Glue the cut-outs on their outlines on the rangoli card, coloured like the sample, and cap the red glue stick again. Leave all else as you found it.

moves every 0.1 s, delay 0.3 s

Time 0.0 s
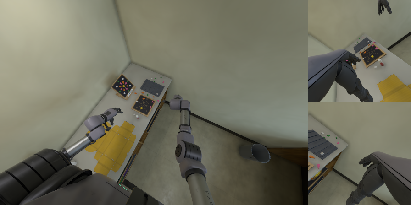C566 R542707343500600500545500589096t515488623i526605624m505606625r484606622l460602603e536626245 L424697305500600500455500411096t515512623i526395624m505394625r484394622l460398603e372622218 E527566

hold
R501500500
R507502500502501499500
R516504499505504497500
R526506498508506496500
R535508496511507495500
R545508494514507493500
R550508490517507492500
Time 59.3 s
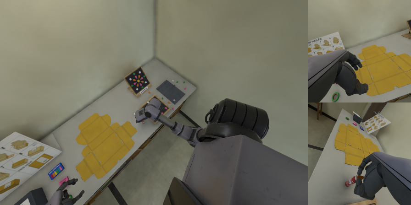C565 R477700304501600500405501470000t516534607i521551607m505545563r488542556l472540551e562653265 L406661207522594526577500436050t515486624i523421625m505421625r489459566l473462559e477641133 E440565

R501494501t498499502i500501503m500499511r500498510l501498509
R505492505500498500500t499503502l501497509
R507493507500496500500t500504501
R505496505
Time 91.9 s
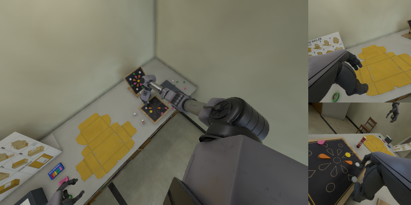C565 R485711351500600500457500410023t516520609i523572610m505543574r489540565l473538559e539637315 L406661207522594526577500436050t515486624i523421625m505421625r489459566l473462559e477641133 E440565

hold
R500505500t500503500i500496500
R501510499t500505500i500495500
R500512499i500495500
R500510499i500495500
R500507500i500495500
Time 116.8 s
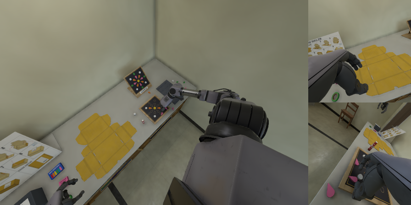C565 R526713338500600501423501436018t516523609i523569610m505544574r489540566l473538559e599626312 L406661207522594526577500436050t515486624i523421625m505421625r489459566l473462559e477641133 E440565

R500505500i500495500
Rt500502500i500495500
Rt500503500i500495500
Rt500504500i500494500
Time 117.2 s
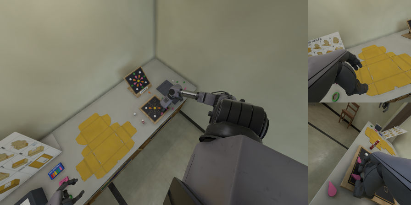C565 R526716337500600500423500436012t516527609i522563610m505544574r489540566l473538559e597629311 L406661207522594526577500436050t515486624i523421625m505421625r489459566l473462559e477641133 E440565

Rt500504500i500494500
Rt500504500i500494500
Rt500500499i500499499
Rt500502498i500497497m500500499r500500499
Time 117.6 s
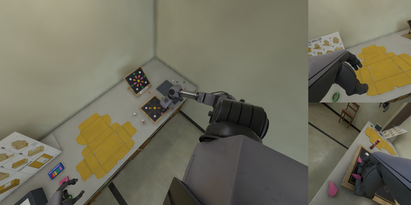C565 R526716337500600500423501436005t516530609i522556610m505544574r489540566l473538559e597629311 L406661207522594526577500436050t515486624i523421625m505421625r489459566l473462559e477641133 E440565

Rt501504498i500496497m500500497r500500497l500500498
R499499499
R497492498500501500500t501506498i500494497m500500497r500500497l500500497
R492484495500504500500t501507498i500493497m500500497r500500497
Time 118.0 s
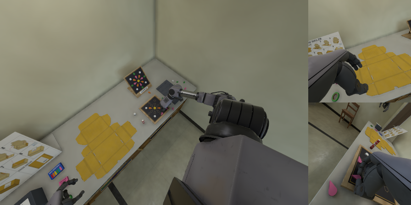C565 R526716338500600501423501436005t516530608i522555609m505544573r489540565l473538559e597629311 L406661207522594526577500436050t515486624i523421625m505421625r489459566l473462559e477641133 E440565

R480480487500509500500t501505498i500495498m500500497l500500498
R467480478499515500500i500496498m500500497r500500497l500500498
R459481472499519500500m500500497r500501498l500501498
R454481470500520501500
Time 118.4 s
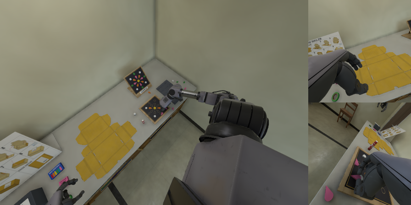C565 R522711335501600501419501441004t515530609i522555610m505544569r489540561l473538556e600627311 L406661207522594526577500436050t515486624i523421625m505421625r489459566l473462559e477641133 E440565

R453482470501521501500t501504499
R453484470500522500500t501505498r500501500
R453487470500522500500i500495497
R454490471500521500500t501506498r500501499l500501499
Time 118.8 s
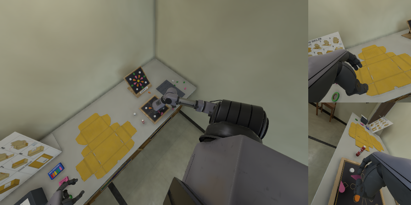C565 R503703323500600500406500467004t515530609i522555610m505544566r488541559l473539554e594639294 L406661207522594526577500436050t515486624i523421625m505421625r489459566l473462559e477641133 E440565

R457493472501519500500i500494497m500501499
R463496476501517500500t501507498m500501498r500501498l500501498
R476503484501511500500r500501498
R488508492500505500500i499493496m500500498
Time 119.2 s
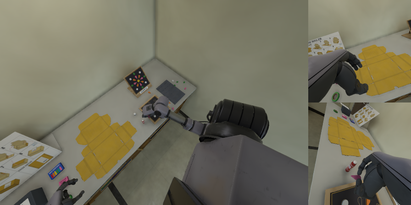C565 R484698310500600500400500497004t515530609i522555610m505544566r488542558l472539553e573651265 L406661207522594526577500436050t515486624i523421625m505421625r489459566l473462559e477641133 E440565

R497508498r500500499
R500505500
Rt502507497r500500499l500501499
hold
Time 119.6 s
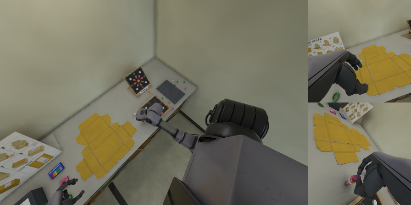C565 R477700306500600500400500507004t515531609i522555610m505545563r488543557l472540552e563652255 L406661207522594526577500436050t515486624i523421625m505421625r489459566l473462559e477641133 E440565

R501500499t502508497i499492495
R502496501500501499500
R505494506500504500500
R510493513500507500500
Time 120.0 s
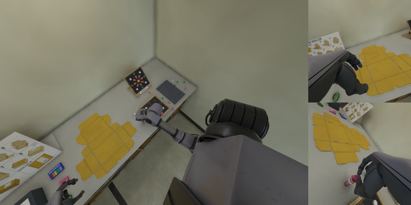C565 R477700306500600500400500507004t515530609i522555610m505544563r488543556l472541551e563652254 L406661207522594526577500436050t515486624i523421625m505421625r489459566l473462559e477641133 E440565

R521499524500514500500
R529504535501520500500
R535509542501524500500
R537512544500525500500
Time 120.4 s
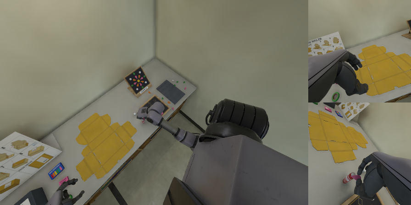C565 R482698311500600500402500519004t515530609i522555610m505544563r488543556l472541551e568651258 L406661207522594526577500436050t515486624i523421625m505421625r489459566l473462559e477641133 E440565

R536516543500525500500
R536519543501525500500
R533520540501524500500
R530519536501522500500
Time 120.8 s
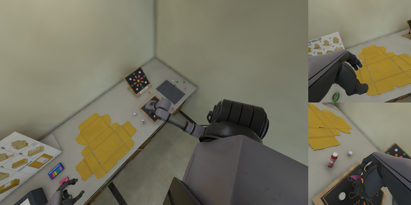C565 R496703329500600499414501552004t515530609i522555610m505544563r488543556l472541551e583648271 L406661207522594526577500436050t515486624i523421625m505421625r489459566l473462559e477641133 E440565

R522516527501516500500
R514512516501510499500
R507507507500505499500
hold
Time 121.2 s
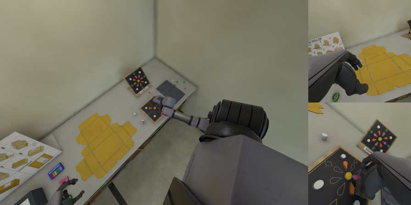C565 R509710344500600500434500575004t515530609i522555610m505544563r488543556l472541551e590645279 L406661207522594526577500436050t515486624i523421625m505421625r489459566l473462559e477641133 E440565

R500501501
hold
hold
hold
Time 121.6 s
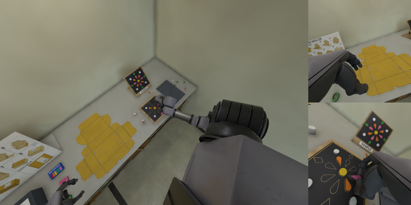C565 R510712346500600500437500578004t515530609i522555610m505544563r488543556l472541551e590645280 L406661207522594526577500436050t515486624i523421625m505421625r489459566l473462559e477641133 E440565

R500502500500505500500
R500504501500509500500
R499505500500511500500
R499505500501510500500
R500506500501506500500
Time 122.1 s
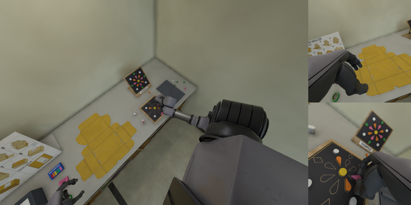C565 R510712346500600500441500581004t515530609i522555610m505544563r488543556l472541551e588646279 L406661207522594526577500436050t515486624i523421625m505421625r489459566l473462559e477641133 E440565

R500508500
R500507501
R500505501
R500503500
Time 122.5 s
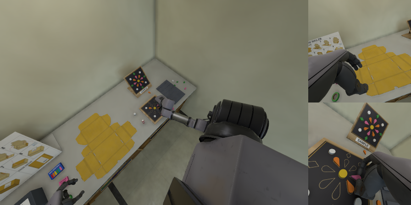C565 R510715346500600500450500587004t515530609i522555610m505544563r488543556l472541551e585647277 L406661207522594526577500436050t515486624i523421625m505421625r489459566l473462559e477641133 E440565

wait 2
Rt502504499i500496498
R500502499t500500501i500499500
R500501499t500499500i500501500
R500500499
R501498500t500498500i500502500
